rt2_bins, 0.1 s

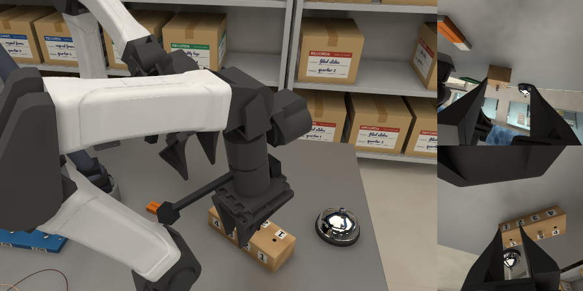R 189 -287 97, 18 4 -98, -19 98 0, 32. L 214 -62 71, 24 -67 -70, 94 35 0, 75. Camera 1 -637 544, 34 75 -56, 91 -42 0

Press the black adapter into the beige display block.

1 128 128 128 128 128 128 147 128 128 128 128 128 128 1
